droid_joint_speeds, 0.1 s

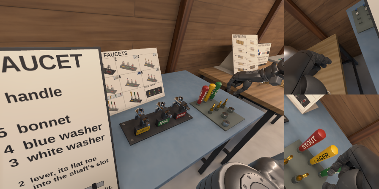R joints 104 119 -66 65 104 -81 -55, 159 -789 143, 11 -18 -98, 99 -3 12, 5, tips 15 32 125, 16 61 125, 6 44 74, -10 40 66, -22 39 59. L joints 112 69 -50 132 97 -109 61, 339 268 237, 0 0 -100, -100 0 0, 96, tips 15 12 123, 21 -106 124, 4 -106 125, -13 -107 122, -28 -104 102. Torso joints 199. Base. Head -45 29. Camera 126 -65 441, 55 -61 -57, -70 -71 10

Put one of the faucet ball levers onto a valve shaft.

[0.01, -0.08, -0.35, -0.18, -0.17, 0.39, 0.31, 0.94, 0.000, 0.000, 0.000, 0.000, 0.000, 0.000, 0.000, 0.000, 0.000, 0.000, 0.000, 0.000, 0.000, 0.000, 0.000, -0.01, 0.01, 0.00, 0.00, 0.00, 0.01, -0.01, 0.00, 0.000, 0.000, 0.000, 0.000, 0.000, 0.000, 0.000, 0.000, 0.000, 0.000, 0.000, 0.000, 0.000, 0.000, 0.000, 0.000, 0.000, 0.000, 0.00, 0.00, 0.00]
